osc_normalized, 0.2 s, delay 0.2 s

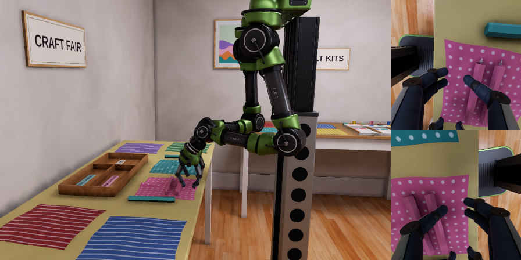R 341 -8 847, 0 0 -100, -100 5 0, 30, tips 0 -24 145, 12 23 147, -12 23 147. L 347 128 846, 0 0 -100, 100 -2 0, 28, tips 0 23 146, 12 -22 147, -12 -22 147. Base. Camera 232 1443 1326, 7 -98 -18, -100 -7 1

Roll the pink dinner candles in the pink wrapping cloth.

[0.002, 0.001, -0.064, 0.000, 0.000, 0.000, 0.52, 0.000, 0.000, 0.000, 0.000, 0.000, 0.000, 0.000, 0.000, 0.000, 0.001, 0.000, -0.063, 0.000, 0.000, 0.000, 0.56, 0.000, 0.000, 0.000, 0.000, 0.000, 0.000, 0.000, 0.000, 0.000, 0.000, 0.000, 0.000]
